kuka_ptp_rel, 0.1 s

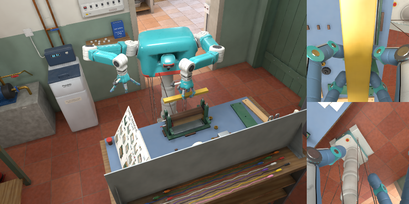R joints 92 81 -72 112 -71 96 40, 405 -320 354, -1 -2 -100, -98 -21 2, 45, tips 0 -29 123, 93 0 112, 0 29 123, -93 0 111. L joints 98 25 -67 61 -85 101 -66, 530 55 347, 0 -1 -100, -54 -84 0, 41, tips 0 27 121, 27 0 122, 0 -27 122, -28 0 122. Torso joints 565. Base. Camera 1594 -168 1292, -74 1 -67, 9 99 -8

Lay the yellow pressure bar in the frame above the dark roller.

R: PTP_REL {A1 0.10, A2 -0.80, A3 -0.15, A4 -0.68, A5 -0.15, A6 0.17, A7 0.10}
R: GRIP(45.2)
L: PTP_REL {A1 -0.18, A2 -0.01, A3 -0.06, A4 -0.71, A5 -0.06, A6 -0.10, A7 -0.76}
L: GRIP(25.5)
SET_base({forward 0.8, left -1.3, turn_left 1.45})
